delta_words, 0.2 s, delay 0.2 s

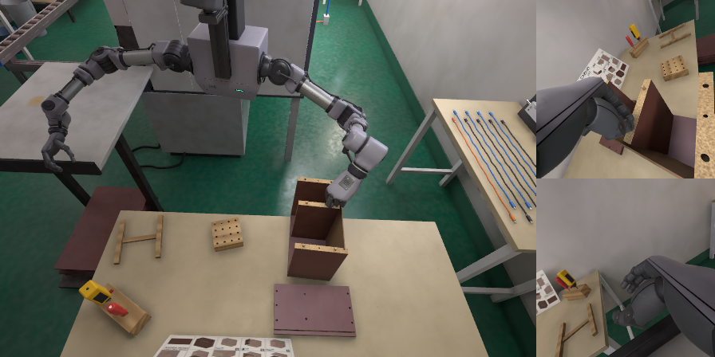R -806 869 725, 67 50 -56, -64 0 -77, 42, tips 15 18 125, 23 76 126, 5 76 125, -13 76 122, -34 76 109. L 246 789 510, -1 100 -2, 77 2 63, 0, tips 15 -38 124, 21 -50 125, 5 -52 125, -12 -43 56, -28 -40 51. Base. Camera 1855, 3 79 61, 100 -3 0

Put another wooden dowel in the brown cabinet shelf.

R right 0 open 1t500500500i500500500m500500500r500500500l500500500 L left 1 down 1 tipaway 0t500502500i500497501m500498500r500500500l500500500 B500500500
